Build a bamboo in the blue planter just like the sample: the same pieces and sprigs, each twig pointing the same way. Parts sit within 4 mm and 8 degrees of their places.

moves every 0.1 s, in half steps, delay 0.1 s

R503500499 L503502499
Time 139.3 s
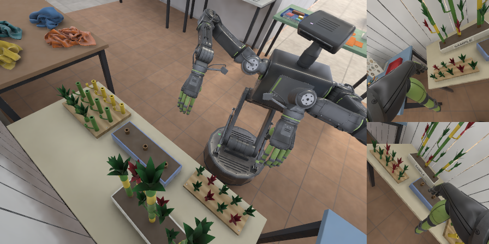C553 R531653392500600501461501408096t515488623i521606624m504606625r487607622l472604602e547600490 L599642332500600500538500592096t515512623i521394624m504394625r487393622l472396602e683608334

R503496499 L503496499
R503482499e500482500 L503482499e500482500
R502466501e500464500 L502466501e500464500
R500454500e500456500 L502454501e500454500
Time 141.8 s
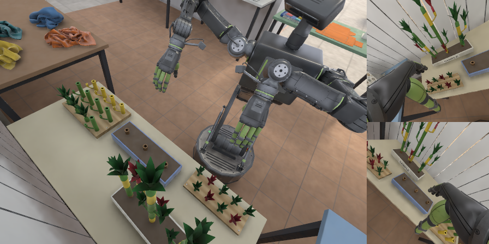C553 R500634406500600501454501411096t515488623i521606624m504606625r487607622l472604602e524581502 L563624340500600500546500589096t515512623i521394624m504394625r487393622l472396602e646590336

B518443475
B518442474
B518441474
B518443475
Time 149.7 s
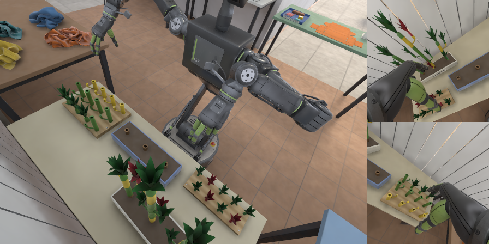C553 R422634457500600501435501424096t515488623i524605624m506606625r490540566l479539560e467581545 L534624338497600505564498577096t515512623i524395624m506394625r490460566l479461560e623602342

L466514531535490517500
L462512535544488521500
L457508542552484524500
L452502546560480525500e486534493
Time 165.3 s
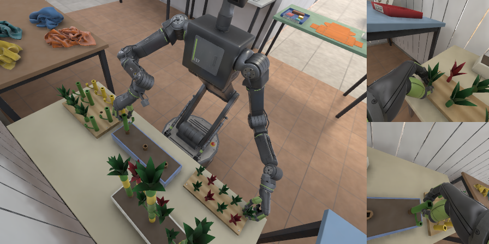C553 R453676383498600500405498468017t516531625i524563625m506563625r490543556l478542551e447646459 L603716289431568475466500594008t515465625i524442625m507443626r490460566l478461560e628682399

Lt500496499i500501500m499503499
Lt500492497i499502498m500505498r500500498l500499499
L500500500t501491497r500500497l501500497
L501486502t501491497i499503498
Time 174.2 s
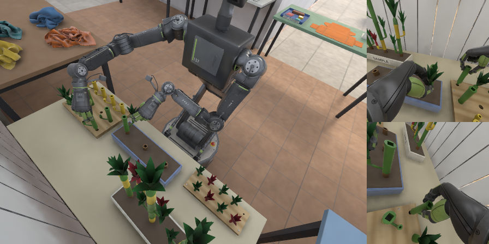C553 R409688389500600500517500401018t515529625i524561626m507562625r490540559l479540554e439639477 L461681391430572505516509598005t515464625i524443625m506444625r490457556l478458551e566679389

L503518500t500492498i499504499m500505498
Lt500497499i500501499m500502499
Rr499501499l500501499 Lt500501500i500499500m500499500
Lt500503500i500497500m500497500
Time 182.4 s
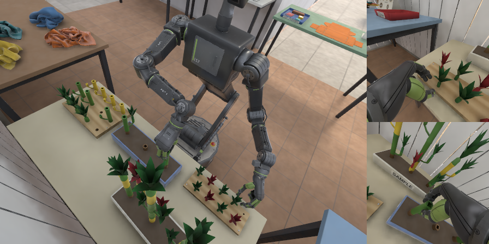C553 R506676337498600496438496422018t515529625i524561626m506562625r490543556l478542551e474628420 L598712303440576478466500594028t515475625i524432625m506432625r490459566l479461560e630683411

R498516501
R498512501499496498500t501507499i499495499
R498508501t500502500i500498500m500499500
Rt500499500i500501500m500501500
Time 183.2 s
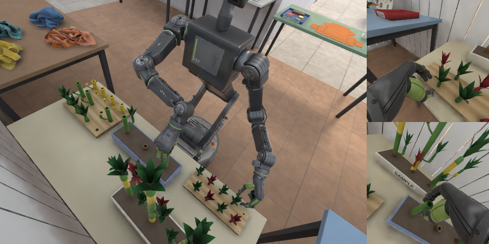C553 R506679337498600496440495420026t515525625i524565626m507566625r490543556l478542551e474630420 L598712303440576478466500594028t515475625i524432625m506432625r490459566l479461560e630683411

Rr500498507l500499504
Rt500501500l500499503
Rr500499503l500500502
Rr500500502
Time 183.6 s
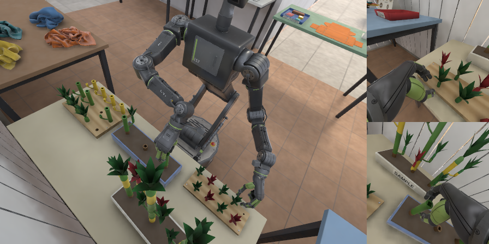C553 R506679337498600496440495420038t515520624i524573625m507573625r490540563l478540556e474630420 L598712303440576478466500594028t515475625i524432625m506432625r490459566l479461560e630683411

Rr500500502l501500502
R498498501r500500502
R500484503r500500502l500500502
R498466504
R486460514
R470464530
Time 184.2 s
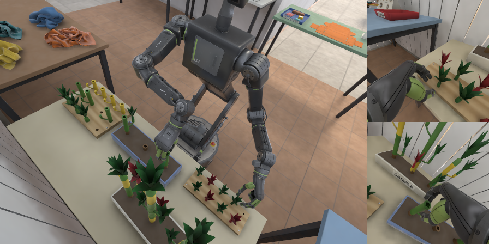C553 R506676338498600496440495420037t515521624i524573625m507573625r490540566l478540558e473629420 L598712303440576478466500594028t515475625i524432625m506432625r490459566l479461560e630683411

R449470551l501499501e440482537
R430472569
R421474580501504502500
R418474582503508500500
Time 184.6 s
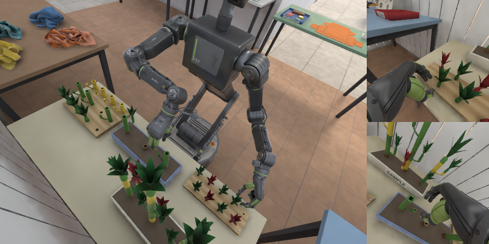C553 R495668348498600495440495420037t515521624i524573625m507573625r490540566l479539560e461625429 L598712303439576478466500594028t515475625i524432625m506432625r490459566l479461560e630683411

R418474582502514499500e436482573
R418474582502520499500
R418474582502524499500
R418476582502524499500
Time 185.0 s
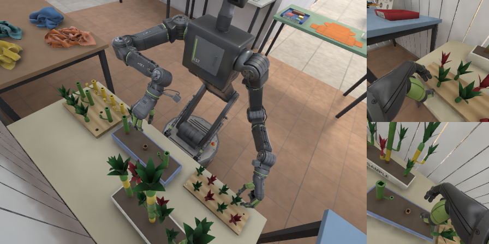C553 R480662364498600496434495425037t515521624i524573625m507573625r490540566l479539560e446622445 L598712303439576478466500594028t515475625i524432625m506432625r490459566l479461560e630683411

R416478584503524500500
R418484582504526499500e466482581
R416500581503526497500
R416516581502524499500
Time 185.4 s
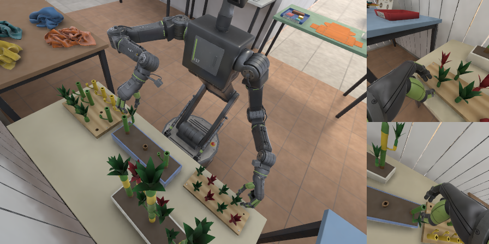C553 R462657382498600497421496439037t515521624i524573625m507573625r490540566l479539560e437620463 L598712303439576478466500594028t515475625i524432625m506432625r490459566l479461560e630683411

R421530583503524500500
R422538584503526500500
R425542584502526499500e498506591
R426542583500524500500e502498592
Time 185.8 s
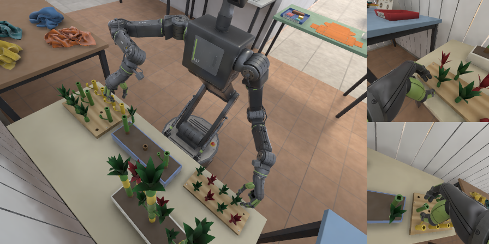C553 R442662402498600499410498457037t515521624i524573625m507573625r490540566l479539560e434622483 L598712303439576478466500594028t515475625i524432625m506432625r490459566l479461560e630683411

R429542583500524500500
R429542583502526499500
R426540583502526499500
R427542585502524499500
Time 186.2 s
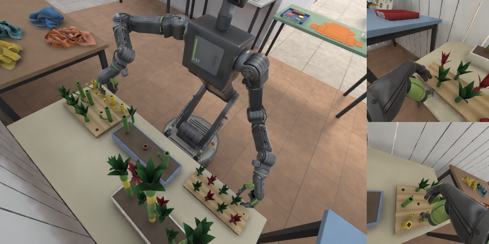C553 R426671421499600499403499475037t515521624i524573625m507573625r490540566l479539560e435622503 L598712303440576478466500594028t515475625i524432625m506432625r490459566l479461560e630683411

R427542585500524500500
R429542583500524500500
R429542583500524500500
R429542583500524500500
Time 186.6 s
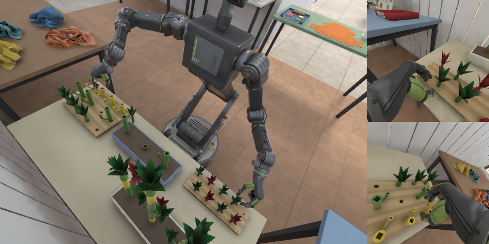C553 R410680440500600500400500493037t515521624i524573625m507573625r490540566l479539560e440621517 L597712303440576478466500594028t515475625i524432625m506432625r490459566l479461560e630683411

R429542581500518500500
R432540578500512500500
R441534570
R451528557501502502500
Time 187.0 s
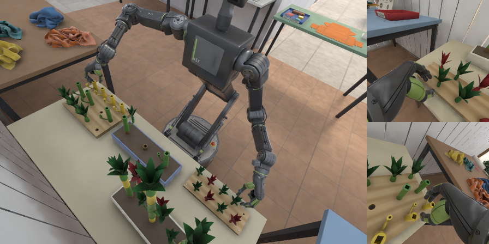C553 R394689458500600500400500507037t515521624i524573625m507573625r490540566l479539560e443619526 L597712303440576478466500594028t515475625i524432625m506432625r490459566l479461560e630683411

R467520538
R479514525
R490506513
R497502503
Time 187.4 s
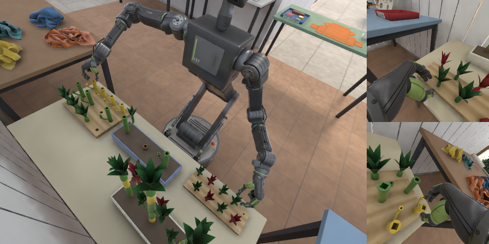C553 R387693467500600500400500508037t515521624i524573625m507573625r490540566l479539560e445618528 L597712303440576478466500594028t515475625i524432625m506432625r490459566l479461560e630683411

hold
hold
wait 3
R503502497
hold
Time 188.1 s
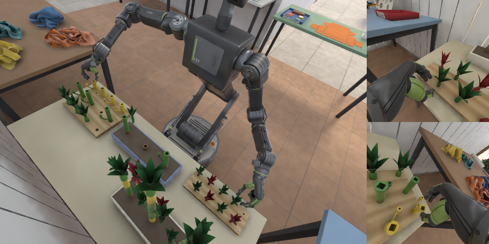C553 R386693468500600500400500508037t515521624i524573625m507573625r490540566l479539560e445618528 L597712303440576478466500594028t515475625i524432625m506432625r490459566l479461560e630683411

hold
hold
R498516501
R498530504
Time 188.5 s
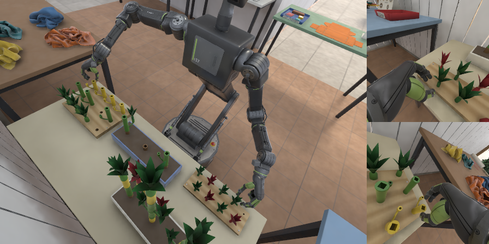C553 R386694467500600500400500508037t515521624i524573625m507573625r490540566l479539560e445618528 L597712303440576478466500594028t515475625i524432625m506432625r490459566l479461560e630683411

R498536504
R500538500t500505500i499496500m500495500
R500532500e494504490
R500524500t500505500i500496500m500495500
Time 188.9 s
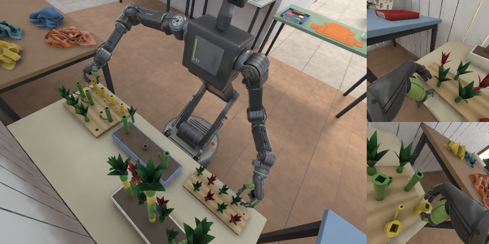C553 R386702468500600500400500508033t515523624i524571625m507571625r490540566l479539560e444620527 L597712303440576478466500594028t515475625i524432625m506432625r490459566l479461560e630683411

R500512500t500504500i500496500m500495500
Rt500504500i500496500m500495500
Rt500504500i500496500m500495500
Rt500504500i500496500m500495500
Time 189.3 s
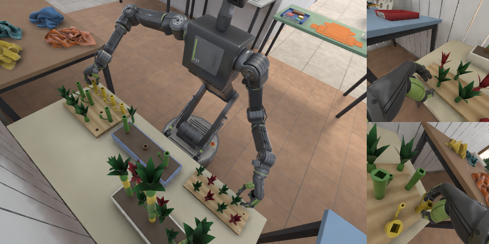C553 R386704468500600500400500508022t515528625i524566625m507565626r490540566l479539560e444620526 L597712303440576478466500594028t515475625i524432625m506432625r490459566l479461560e630683411

Rt499500500i500496500m500499500
Ri500496500
Ri500495500
Rt501506499i500500499m500497499
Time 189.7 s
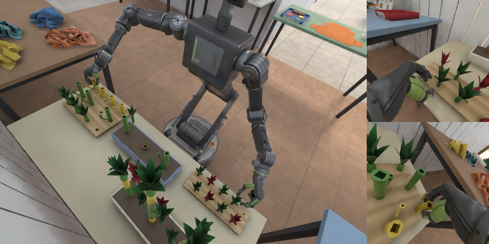C553 R386704468500600500400500508021t515527625i524562625m507563626r490540566l479539560e444620526 L597712303440576478466500594028t515475625i524432625m506432625r490459566l479461560e630683411

Rt502512497i499499499m500494498r500500498l500501498
R500500500t502516496i499497499m499493498r500500497l501500497
R499486498t501511497i499496499m499494498
R499470498t500508498m500495498r500500497l501500497
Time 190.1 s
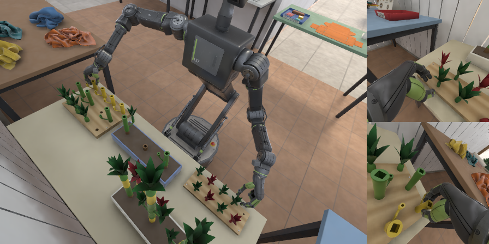C553 R386703468500600500400500508018t516530624i524563625m506563626r490540564l479539558e444620526 L597712303440577478466500594028t515475625i524432625m506432625r490459566l479461560e630683411

R502466499r500500497
R500470500t499508498l500500498
R500484500r500500497l500500498
hold
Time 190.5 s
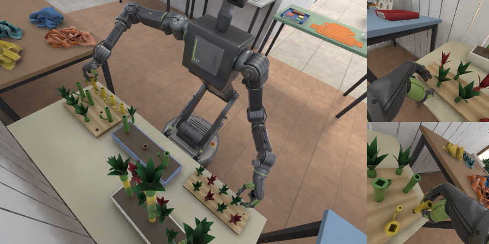C553 R386696468500600500400500508018t516530624i524563625m507563626r490540561l479539555e444618528 L597712303440576478466500594028t515475625i524432625m506432625r490459566l479461560e630683411

hold
R502480499r500501498l500501498
R503454497
R514426488500496500500
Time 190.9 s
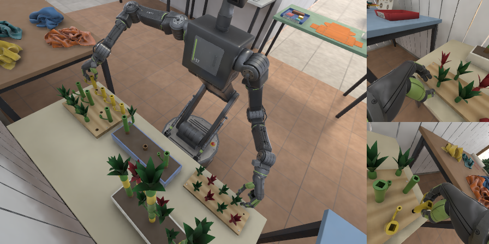C553 R386693468500600500400500508018t515530624i524563625m507563626r490540559l479540553e445618528 L597712303440577478466500594028t515475625i524432625m506432625r490459566l479461560e630683411

R529412473500488500500r499501499l500501499
R551416455500478500500
R571432438500468500500t500510498m499494498r500501499l500501499
R581448429500460500500t500511497i499495498m499493497r500501499
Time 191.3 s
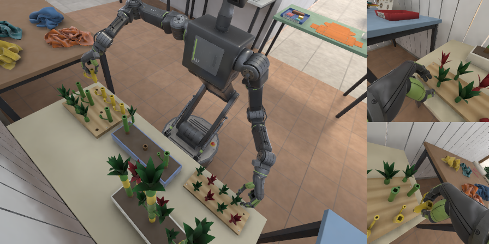C553 R394675461499600500400499496018t515530624i523563625m507563626r490541557l478541552e447614532 L597712303440576478466500594028t515475625i524432625m506432625r490459566l479461560e630683411

R589458425500454500500t500512497
R592464423500452500500r500501499
R589464422500454500500i500495499r500501499
R589464422500454500500
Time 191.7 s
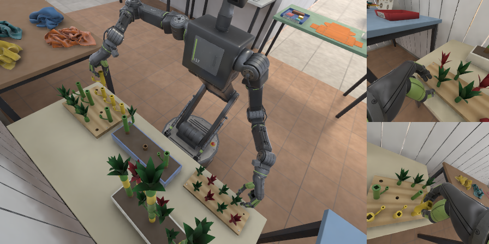C553 R414666444499600500407499462018t515530625i523562625m506562625r490542556l478541551e446614530 L598712303440576478466500594028t515475625i524432625m506432625r490459566l479461560e630683411

R589464422500454500500t500510497i500496499m500494498e475504458
R589464422499454498500t499509497i499497499m500495498e474504451
R589464422500454500500t499508498e471502438
R590466424500454500500
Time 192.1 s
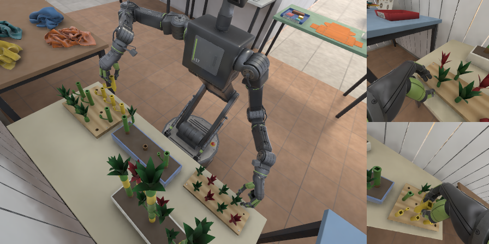C553 R433657427498600499426499433018t515530624i524562625m506562625r490543556l478541551e441615521 L598712303440577478466500594028t515475625i524432625m506432625r490459566l479461560e630683411

R590464424499454498500t500508498
R589462422499454498500
R589464422500454500500
R589464422498454501500
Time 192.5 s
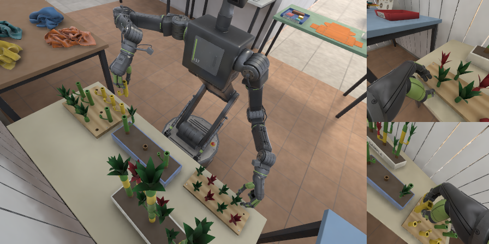C553 R453649410499600499454498411018t515529624i523562625m506562625r490543556l478541551e435616504 L597712303440577478466500594028t515475625i524432625m506432625r490459566l479461560e630683411

R590464424497454500500
R589462425499454498500e500486401
R589462425499454498500e507482400
R589464425497452500500t500510497e516480398
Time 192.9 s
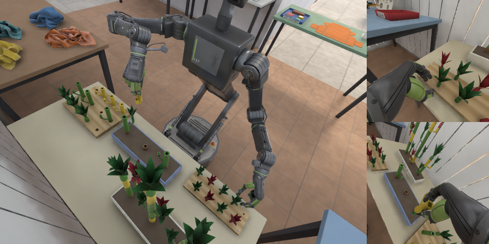C553 R473640393499600498488498401018t515529624i523562625m506562625r490543556l478541551e433614481 L598712303440577478466500594028t515475625i524432625m506432625r490459566l479461560e630683411

R587464424497454500500
R587464424499454498500m500494498
R589466425499454498500t500508498
R586470422497456500500t500510498i500496499
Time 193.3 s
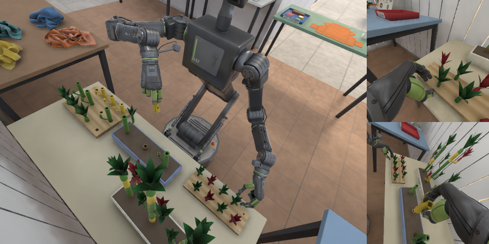C553 R493632375500600498524498403018t515530624i523563625m506563625r490543556l478541551e439610458 L598712303440577478466500594028t515475625i524432625m506432625r490459566l479461560e630683411

R580480415497456500500t500511497
R565502406497454500500t500512497i499495499m500493497
R548526402497456500500
R519556405497464500500
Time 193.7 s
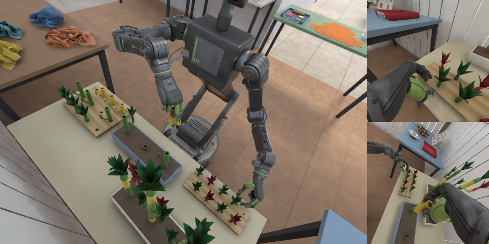C553 R508629358500600497552498415018t515530624i524562625m506562626r490543556l478541551e452609436 L598712303440577478466500594028t515475625i524432625m506432625r490459566l479461560e630683411

R493578417496472498500
R476580437497482500500
R468570456497492500500e524528482
R474552472e512518493
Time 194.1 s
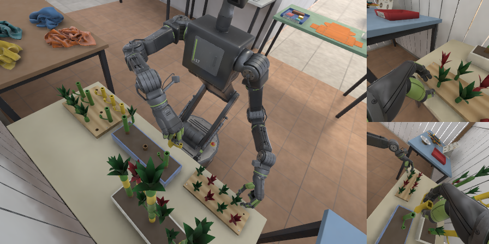C553 R508645339502600497571497430017t515530624i523562625m506562625r490543556l478541551e465616424 L598712303440577478466500594028t515475625i524432625m506432625r490459566l479461560e630683411

R481534484500500500500
R489516493t500510498i500496499m500494498
Rt500508498i500497499m500495498
hold
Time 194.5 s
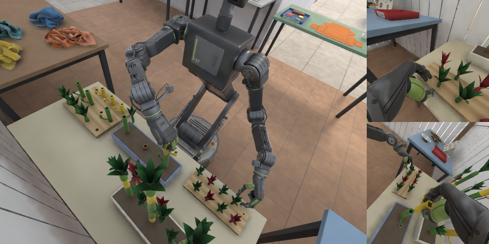C553 R505651335502600497571496430018t515530625i524562625m506562625r490543556l478541551e467619422 L598712303440577478466500594028t515475625i524432625m506432625r490459566l479461560e630683411

hold
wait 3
R498500504
hold
R498500504
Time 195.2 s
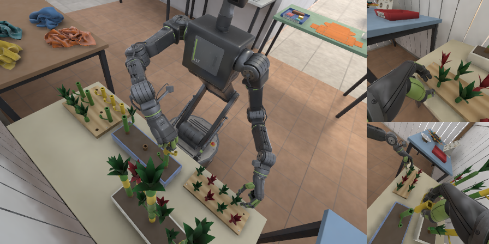C553 R505651335502600497571496430018t515529624i524562625m506562625r490543556l478541551e467619423 L598712303440576478466500594028t515475625i524432625m506432625r490459566l479461560e630683411

hold
hold
R503508510501504502500
R506516516
R506516513501502502500
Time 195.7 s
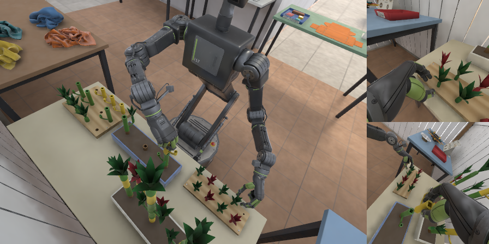C553 R505651336502600497571497429018t515529624i524562625m506562625r490543556l478541551e466619423 L598712303440576478466500594028t515475625i524432625m506432625r490459566l479461560e630683411

R502514506
R500512503
R500512503
R500512503
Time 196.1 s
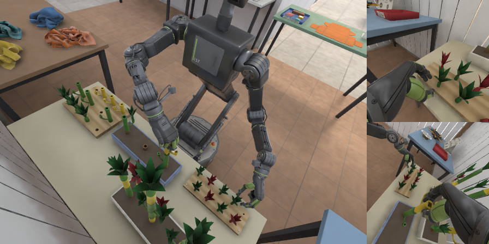C553 R506654338501600498570498428018t515529624i524562625m506562625r490543556l478541551e465621424 L598712303440576478466500594028t515475625i524432625m506432625r490459566l479461560e630683411

R500512503
R498508501
hold
hold
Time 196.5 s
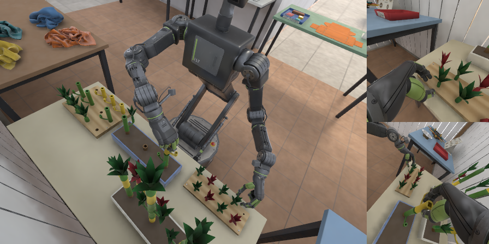C553 R506657338501600498570498428018t515529624i524562625m506562625r490543556l478541551e465622424 L598712303440576478466500594028t515475625i524432625m506432625r490459566l479461560e630683411

hold
R500500503
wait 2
R500508503500502500500
R500514503
R498516501
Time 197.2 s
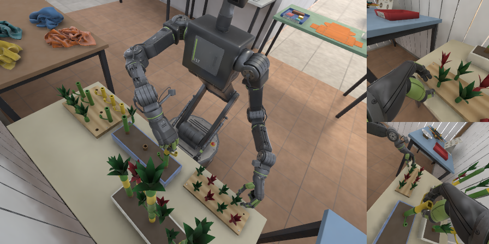C553 R506657338501600498569498428018t515529624i524562625m506562625r490543556l478541551e465623425 L598712303440576478466500594028t515475625i524432625m506432625r490459566l479461560e630683411

R498514501t501506498i499498499m500496498
Rt500502500i500499500m500499500
R500504503t500499500i500501500m500501500
Rt500497500i500503500m500503500
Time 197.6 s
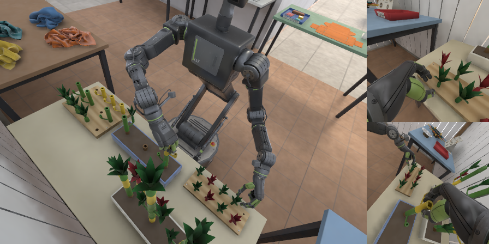C553 R506660338501600498569498428019t515529624i524562625m506562625r490543556l478541551e465624425 L598712303440576478466500594028t515475625i524432625m506432625r490459566l479461560e630683411

Rt500495500i500505500m500505500
Rt500491500i500510500m500511500r500500503l500500503
Rt500494500i500508500m500508500r500499504l500499503
Ri500505500r500498507l501498506
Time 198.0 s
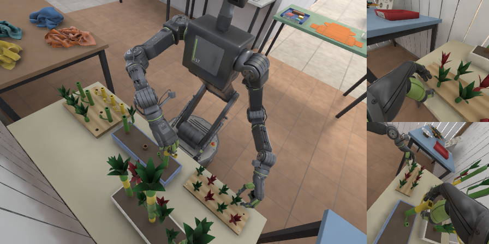C553 R506660338501600498569498428030t515524625i524568625m506568626r490543557l478541551e465624425 L598712303440576478466500594028t515475625i524432625m506432625r490459566l479461560e630683411

Rr500499504l500499504
Rr500501503l500500503
Rr500500502l500500502
hold
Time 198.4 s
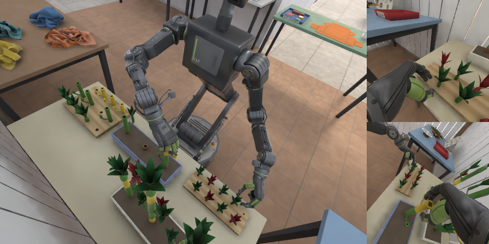C553 R506660338501600498569498428038t515520625i524573625m506573626r490542563l478540557e465624425 L598712303440576478466500594028t515475625i524432625m506432625r490459566l479461560e630683411

R498498501
R498482501r500499502l500500501
R502464506t500501500
R514458520
R520460536500498500500l501499501
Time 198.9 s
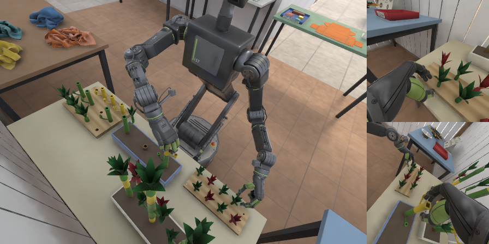C553 R506656338501600498569498428038t515520625i524573625m506573626r490540566l478540559e465622425 L598712303440576478466500594028t515475625i524432625m506432625r490459566l479461560e630683411

R504478564500494500500e456492537
R481496589500490500500
R452514598502486499500
R432526596502482499500
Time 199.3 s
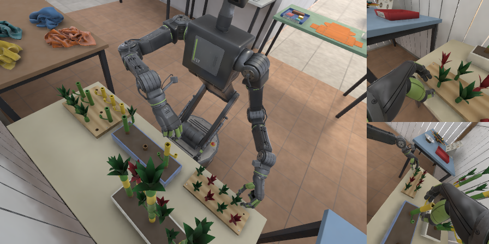C553 R507651351500600498572498431037t515521625i524573625m506573626r490540566l479539560e456621432 L598712303439576478466500594028t515475625i524432625m506432625r490459566l479461560e630683411

R425530594503482500500
R425530594503480500500
R427530593500480500500e458518590
R427530593500480500500e464512593
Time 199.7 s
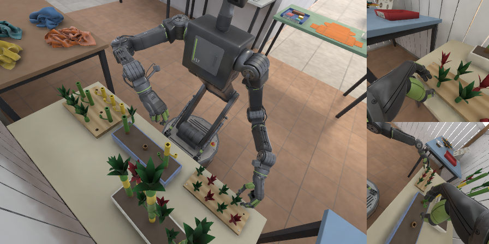C553 R492656372500600498581499441037t515521625i524573625m506573626r490540566l479539560e444628451 L598712303439576478466500594028t515475625i524432625m506432625r490459566l479461560e630683411

R425530594503480500500
R425532594503480500500
R425532594503480500500
R425530594501480502500
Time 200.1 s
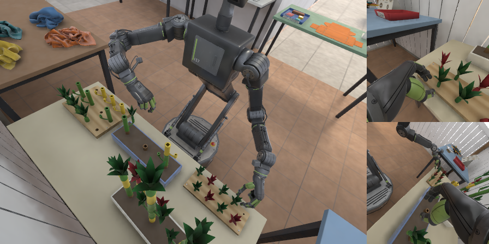C553 R476662392501600499588499453037t515521625i524573625m506573626r490540566l479539560e437631472 L598712303440576478466500594028t515475625i524432625m506432625r490459566l479461560e630683412

R424530593501482502500
R424532593501482502500e497492581
R424536590501480502500e501490572
R425542584503480500500e505494561
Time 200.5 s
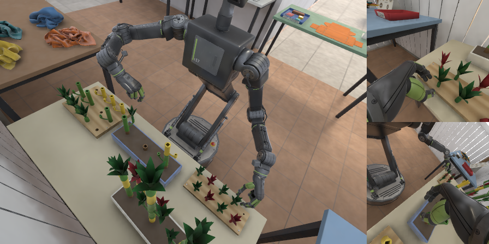C553 R459669413500600499594500466037t515521625i524573625m506573626r490540566l479539560e436631491 L597712303439576478466500594028t515475625i524432625m506432625r490459566l479461560e630683411

R428558563502482499500
R431578540500484500500
R446582514501488502500
R464572494
